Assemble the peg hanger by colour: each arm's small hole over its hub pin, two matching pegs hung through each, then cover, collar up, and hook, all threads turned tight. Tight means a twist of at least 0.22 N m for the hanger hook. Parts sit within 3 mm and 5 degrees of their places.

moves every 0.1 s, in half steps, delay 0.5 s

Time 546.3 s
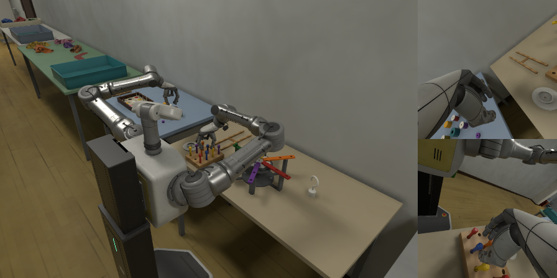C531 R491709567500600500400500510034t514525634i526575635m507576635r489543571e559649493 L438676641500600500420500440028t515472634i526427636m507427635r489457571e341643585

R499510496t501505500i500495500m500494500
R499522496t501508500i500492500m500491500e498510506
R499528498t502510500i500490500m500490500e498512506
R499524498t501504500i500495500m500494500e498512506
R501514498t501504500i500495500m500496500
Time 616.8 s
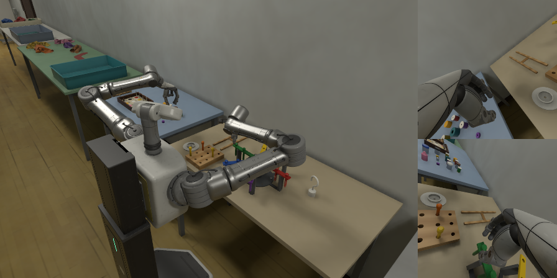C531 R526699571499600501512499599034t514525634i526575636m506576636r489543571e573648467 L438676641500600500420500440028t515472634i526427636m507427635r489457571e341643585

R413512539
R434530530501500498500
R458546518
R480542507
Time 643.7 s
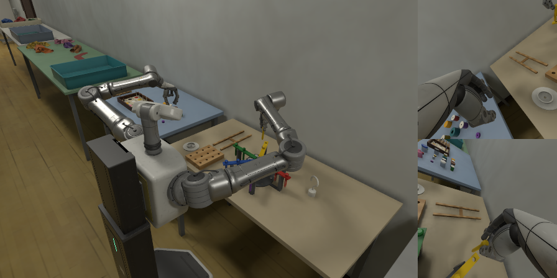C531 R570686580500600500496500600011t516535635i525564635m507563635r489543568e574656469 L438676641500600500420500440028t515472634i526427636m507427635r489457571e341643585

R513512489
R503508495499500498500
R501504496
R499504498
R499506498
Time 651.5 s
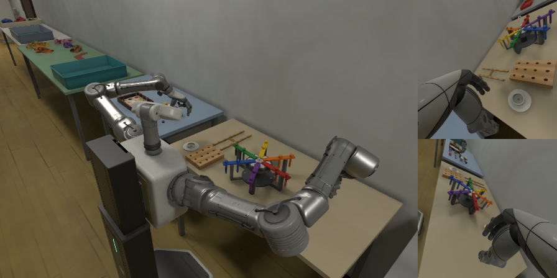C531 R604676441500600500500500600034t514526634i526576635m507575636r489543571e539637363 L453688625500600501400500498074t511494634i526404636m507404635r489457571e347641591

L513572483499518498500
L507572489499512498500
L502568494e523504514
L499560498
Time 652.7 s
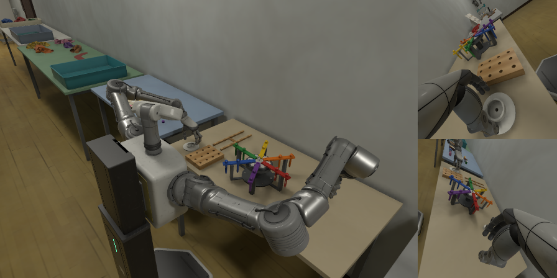C531 R604676441500600500500500600034t514526634i526576635m507575636r489543571e539636363 L467725611499600500413499550076t511495634i526403636m507403635r489457571e368642606

L498500501
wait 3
L498512499t500499500i500502500m500504500
L498526499t501495500i500506500m500507500
L499532502t501492500i500509500m500510500
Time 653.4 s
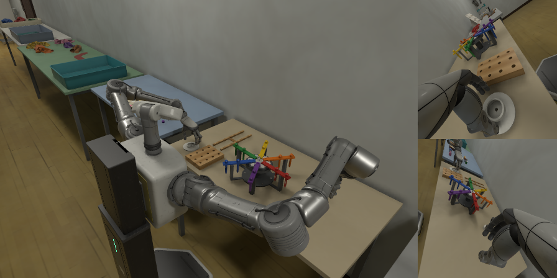C531 R604676441500600500500500600034t514526634i526576635m507575636r489543571e539636363 L467725611500600500413500550076t511495634i526403636m507403635r489457571e368642606

L499528502t502490500i500510500m500510500
L498516499t502491500i500510500m500505500
Lt501492500i500505500m500505500
Lt500502500i500505500m500504500
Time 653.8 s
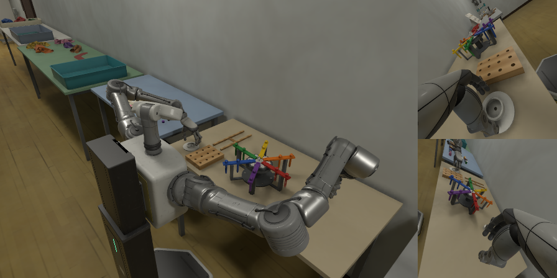C531 R604676441500600500500500600034t514526634i526576635m507575636r489543571e539636363 L467727611500600500413500549073t511495634i526405636m507405635r489457571e368643607

Lt501487498i499507499m500507499r500500499
Lt502471493i498514497m499512496r500500497
Lt503463490i498516496m499515495
L498496499t502470492i498514497m500512496r500500497
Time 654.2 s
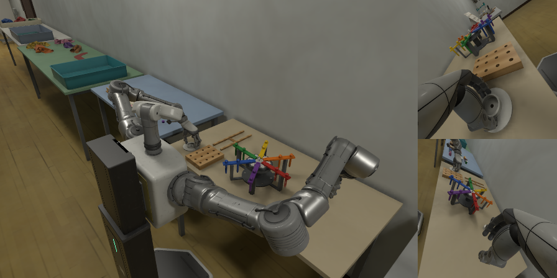C531 R604676441500600500500500600034t514526634i526576635m507575636r489543571e539636363 L467732611500600500413500550052t513484634i526416636m507416635r489457571e370644608

L498486499t502472493i499516497m500514496r500500497
L498474499t501477495i499514498m500512497r500500497
L499452498t501482497i499511499m500509498r500500497
L501430498t500486498i498509499m500507499r500499497
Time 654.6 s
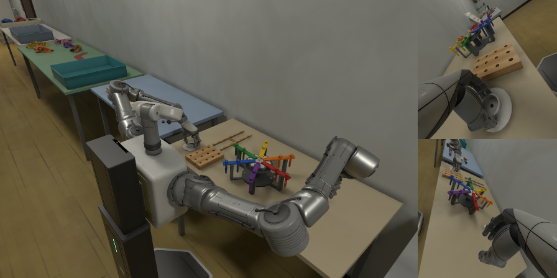C531 R604676441500600500500500600034t514526634i526576635m507575636r489543571e539636363 L467732611500600500413500550046t513481634i526419635m506419635r489456569e370644608

L501410498t500490499i499507499m500506499r500499497
L503398495t500492499i499505499m500504499
L517400484t500493499i499504499m500503499r500499499
L532408471t500493499
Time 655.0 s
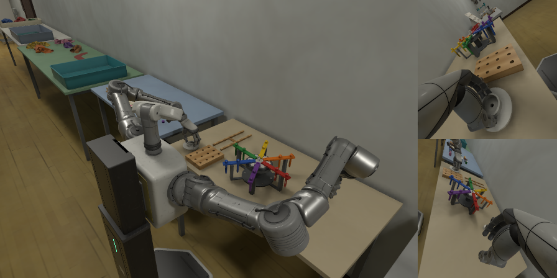C531 R604676441500600500500500600034t514526634i526576635m507575636r489543571e539636363 L467729611500600500413500549046t513481634i527418635m507419635r489456565e369643607

L553428456t500489499i499505499m500504499e541474511
L568452446t501484498i499508499m500506499r500499500
L577474438t501481497i499509499m500508498r499499499
L580490432t501482497
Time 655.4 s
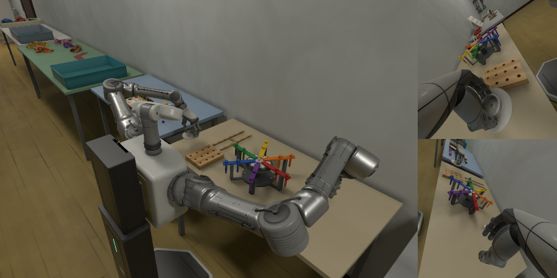C531 R604676441500600500500500600034t514526634i526576635m507575636r489543571e539636363 L468708611500600501413500549048t513483634i526419636m507419635r489455562e365640604

L580498432t500484497
L580500432499500498500t500486498i499508499m500507499e587480517
L581500430t500487498m500506499e590478512
L580500432t500487499e595480507
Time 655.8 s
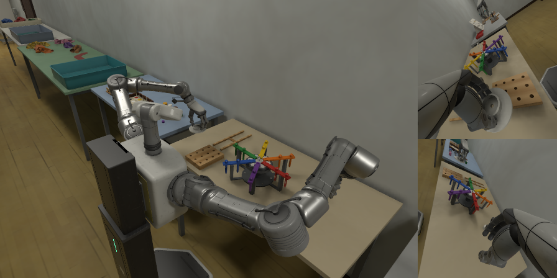C531 R604676441500600500500500600034t514526634i526576635m507575636r489543571e539637363 L481695601499600501413499549047t513482634i526419635m507419635r489454562e372635606

L580500432t500488498i499507499e599482502
L580500432t500489499i499506499m500505499e600484496
L580500432t500490499m500504499e602486490
L580498432t499491499i499505499e602486484
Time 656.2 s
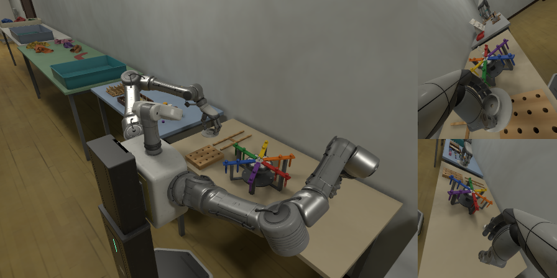C531 R604676441500600500500500600034t514526634i526576635m507575636r489543571e539636363 L499694586499600500413499549047t513482634i526419636m507419636r488454561e390631610

L582498433t500491499e601488477
L582500435t500489498e600492473
L580500434t500488498i499506499m500505498e598494468
L580500434t500487498
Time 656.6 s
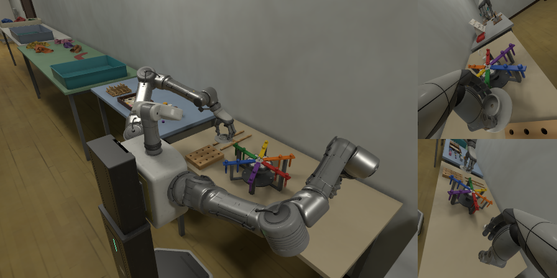C531 R604676441500600500500500600034t514526634i526576635m507575636r489543571e539636363 L517694571499600500413499549047t513483634i526419636m507419636r488454561e412627611

L580500434t500486498i499507499m500506498
L577498438t500485498i499508499
L565500449t500484498m500507499e573502458
L550502460t500484498
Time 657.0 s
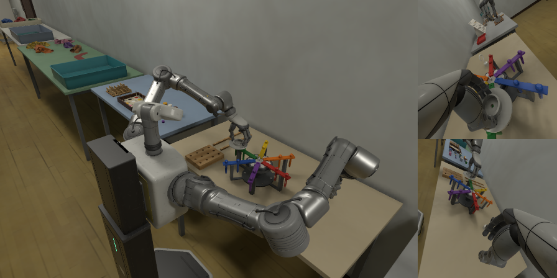C531 R604676441500600500500500600034t514526634i526576635m507575636r489543571e539637363 L536694556499600500413499550048t513483634i526419635m507419636r488454561e434623606

L530508475t500485498
R496498501 L511514490t499486498
L501510498t499488498i499507499m500506498
Lt499489498m500505498
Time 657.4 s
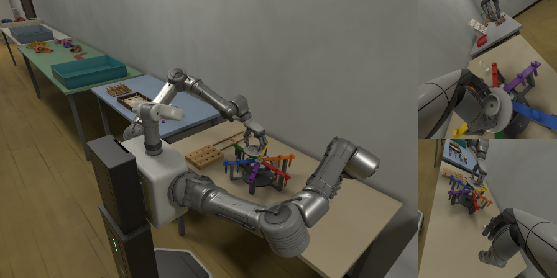C531 R604676441500600500500500600034t514526634i526576635m507575636r489543571e539636363 L553694542499600500413499550047t513482634i526419635m507420635r488454561e454624597

Lt499490498i499506499
Lt499489499
L498498501500498500500t499485498i499507499m500506499
Lt499483498i499508499m500507499
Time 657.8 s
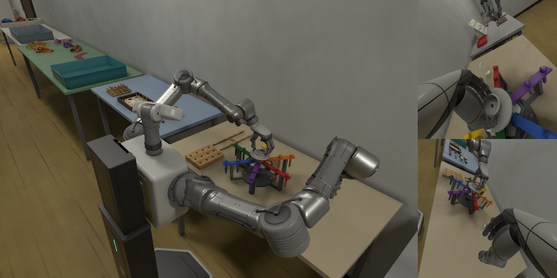C531 R604676441500600500500500600034t514526634i526576635m507575636r489543571e539636363 L559697538499600500413499549047t513482634i526418636m507419636r488454561e462624592

L498502501t499483497m500507498
L498510501t499484498
L498514501t499486498m500506498
L498512499t499487498i499507499
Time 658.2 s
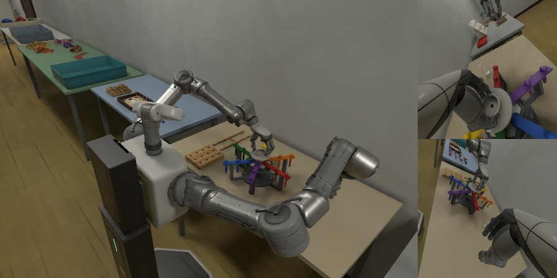C531 R604676441500600500500500600034t514526634i526576635m507575636r489543571e539636363 L559697538500600500413500549047t513483634i526419635m507420635r488454561e462624592

L498506499t499488498m500505499
L498504499t499488498
Lt499488498
L496500501502500501500t499488498
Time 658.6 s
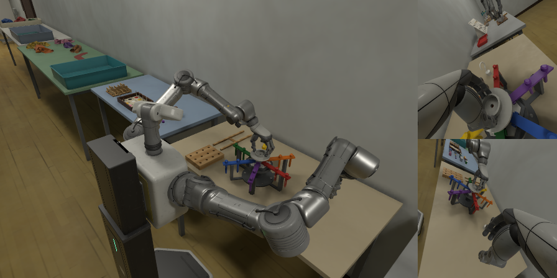C531 R604676441500600500500500600034t514526634i526576635m507575636r489543571e539636363 L559699538499600500413500549047t513482634i526419636m507420635r488454561e463625592

L494500500t499486498m500506499
L494500498t499486498
L498498499t499485498
L500498500t498486498m500506498
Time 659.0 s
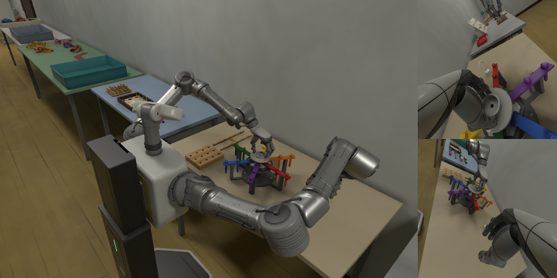C531 R604676441500600500500500600034t514526634i526576635m507575636r489543571e539636363 L560700538500600500413500549047t513483634i526419636m507420635r488454561e463626593

L500500500t498487498
L498504499t498487498
L496508501t498487498
L496510501t498487498
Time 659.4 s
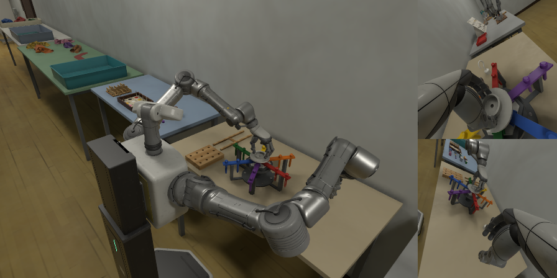C531 R604676441500600500500500600034t514526634i526576635m507575636r489543571e539636363 L559701538499600501413499549047t513483634i526419636m507420635r488454561e463626592

L496510501t498486498
L496510499t498486498
L498508499t498486498
L498506501t498486498
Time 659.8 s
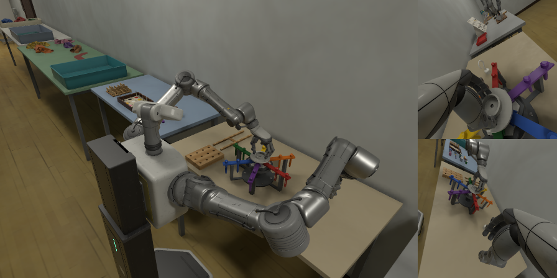C531 R604676441500600500500500600034t514526634i526576635m507575636r489543571e539636363 L560702538499600501413499549047t513483634i526419636m507420635r488454561e464626592

Lt498487498
Lt498487498
Lt498486498
Lt498486498
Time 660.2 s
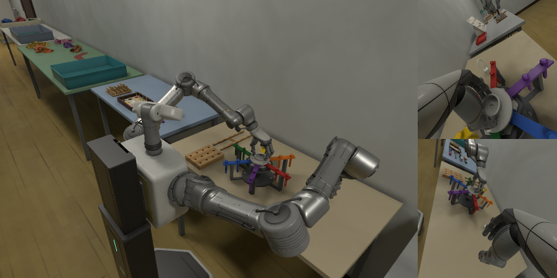C531 R604676441500600500500500600034t514526634i526576635m507575636r489543571e539636363 L559704538499600501413499549047t513483634i526419636m507420635r488454561e464627593

Lt498486498
L496500499t499493499i500504499m500503499
Lt500501500i500501500m500501500
Li500499500m500499500
hold
Lt500500499i500498500m500499500
Lt500501500i500498500m500498500
Lt499504500i500493500m500494500r500500501
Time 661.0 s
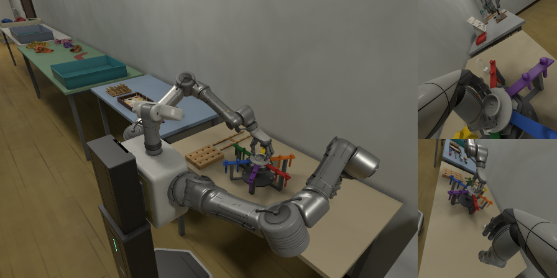C531 R604676441500600500500500600034t514526634i526576635m507575636r489543571e539636363 L559705538499600501413499549048t513483634i526419635m507420635r488454561e464628593

Lt499506500i499489500m500489500r500502505
Lt499504500i499489500r500501506
Lt500501500m500493500r501501506
Li500497500r501501505
Li500501500r500501504
L498492499i501503500
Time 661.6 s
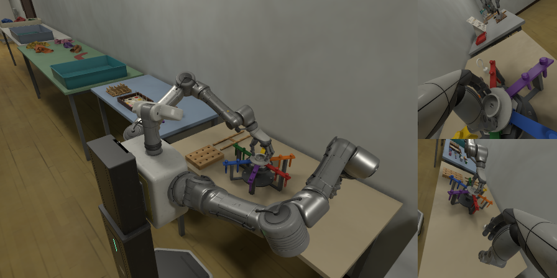C531 R604676441500600500500500600034t514526634i526576635m507575636r489543571e539636363 L559705538499600501413499549057t512487634i526414635m507415635r488454561e464628593

L498482499i501504500m500500501e499492496
L496462501i500503500m500502500e496482493
L496438501m500503500e489476493
L490422506e482474497
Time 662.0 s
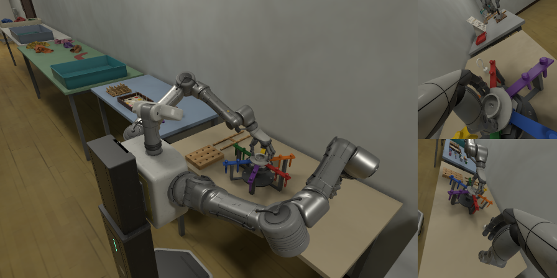C531 R604676441500600500500500600034t514526634i526576635m507575636r489543571e539636363 L559705538499600501413499549067t512489634i525405635m507407635r489456569e464628593

L480420513e472476505
L463434529500498500500m500501500e457478515
L441458550500496500500e436484530
L425478563500494500500e421492539
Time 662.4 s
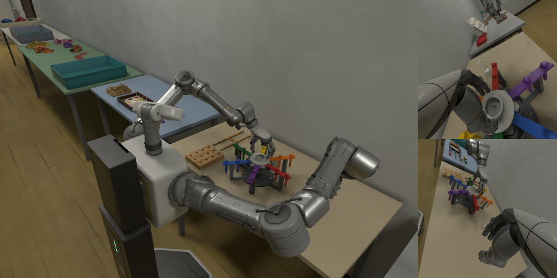C531 R604676441500600500500500600034t514526634i526576635m507575636r489543571e539636363 L559699538499600501413499549065t512489634i526409635m507407635r489456571e463626592

L417490569500494500500e413498541
L415494570499494502500e409504538
L415494570499494502500e408508535
L415494570499494502500e405510530
